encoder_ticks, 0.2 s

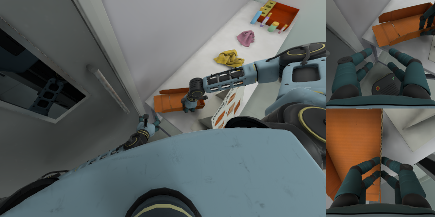R joints 80 61 -124 118 62 -56 -104, 335 -247 85, 0 1 -100, -99 16 1, 0, tips 19 -6 130, 19 6 130, -19 5 131, -19 -7 131. L joints 9 35 -79 129 -24 -68 149, 305 -12 148, 64 -36 -67, -49 -87 0, 34, tips 18 25 131, 19 -25 131, -19 -26 131, -19 25 131. Torso joints 840. Base. Head -17 66. Camera 109 -19 717, 39 -12 -91, -30 -95 0
2955,2746,642,3396,2753,1408,869,0,19,-6,130,19,6,130,-19,5,131,-19,-7,131,2154,2448,1147,3520,1773,1274,3741,34,18,25,131,19,-25,131,-19,-26,131,-19,25,131,840,0,0,2048,1851,2798

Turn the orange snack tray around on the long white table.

2967,2738,627,3401,2753,1411,745,0,19,8,123,19,-13,120,-19,-16,119,-19,14,119,2154,2448,1147,3520,1773,1274,3741,34,18,25,131,19,-25,131,-19,-25,131,-19,25,131,840,0,0,2048,1852,2797
